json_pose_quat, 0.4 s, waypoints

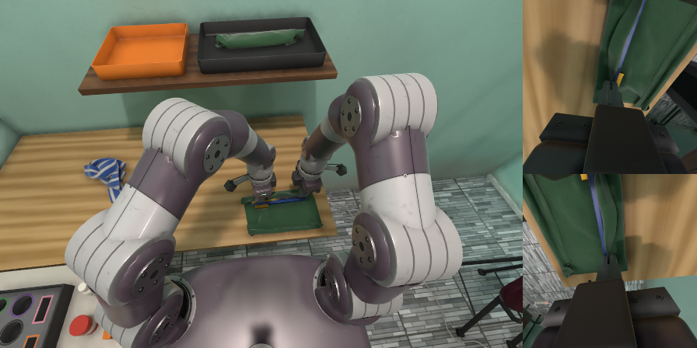R 364 -180 804, 1 0 -100, 100 8 1, 2. L 359 -37 801, -1 1 -100, -99 -12 1, 2. Base. Head -6 56. Camera 12 -8 1460, 55 -5 -83, -10 -100 0
{"right": {"position": [0.364, -0.180, 0.804], "rotation": [0.003, 0.678, 0.735, 0.003], "gripper": 0.002}, "left": {"position": [0.359, -0.037, 0.801], "rotation": [0.000, -0.749, 0.663, 0.004], "gripper": 0.002}, "base": [0.000, 0.000, 0.000], "head": [-0.099, 0.980]}

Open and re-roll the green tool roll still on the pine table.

{"right": {"position": [0.360, -0.180, 0.799], "gripper": 0.000}, "left": {"position": [0.352, -0.038, 0.798], "rotation": [-0.001, -0.748, 0.664, 0.006], "gripper": 0.001}, "head": [-0.097, 0.979]}
